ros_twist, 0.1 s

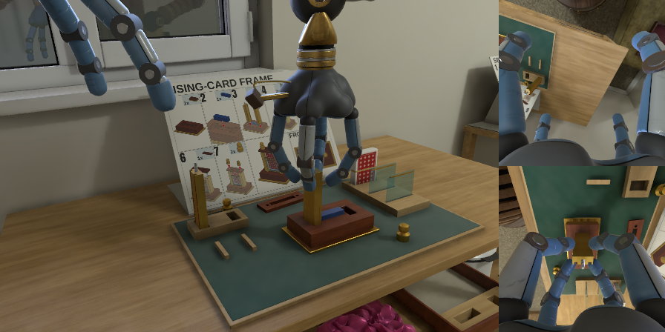R 420 -380 883, 1 1 -100, 30 -96 0, 40, tips 0 -30 179, 30 0 179, 0 30 179, -31 0 179. L 501 -3 1067, -2 -9 -100, -56 82 -7, 195, tips 0 110 179, 110 0 179, 0 -110 179, -110 0 179. Base. Camera 141 157 1127, 58 -74 -35, -80 -60 -5

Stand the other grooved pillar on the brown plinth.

right_twist: {linear: {x: 0.013, y: 0.003, z: 0.154}, angular: {x: -0.06, y: -0.07, z: 0.21}}
right_gripper: {position: 0.041}
right_thumb: {thumb_x: 0.000, thumb_y: 0.000, thumb_z: 0.000}
right_index: {index_x: 0.000, index_y: 0.000, index_z: 0.000}
right_middle: {middle_x: 0.000, middle_y: 0.000, middle_z: 0.000}
right_ring: {ring_x: 0.000, ring_y: 0.000, ring_z: 0.000}
left_twist: {linear: {x: 0.000, y: 0.000, z: 0.000}, angular: {x: 0.00, y: 0.00, z: 0.00}}
left_gripper: {position: 0.195}
left_thumb: {thumb_x: 0.000, thumb_y: 0.000, thumb_z: 0.000}
left_index: {index_x: 0.000, index_y: 0.000, index_z: 0.000}
left_middle: {middle_x: 0.000, middle_y: 0.000, middle_z: 0.000}
left_ring: {ring_x: 0.000, ring_y: 0.000, ring_z: 0.000}
cmd_vel: {linear: {x: 0.000, y: 0.000}, angular: {z: 0.00}}
